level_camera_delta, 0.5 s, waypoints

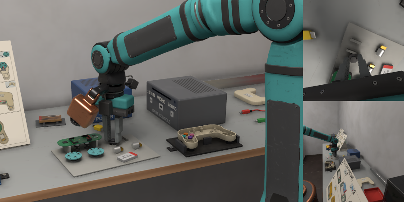R -103 516 1229, 0 100 0, 90 0 -43, 22. Camera 542, 0 32 95, 100 -1 0

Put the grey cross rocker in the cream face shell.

R500500500500501500491
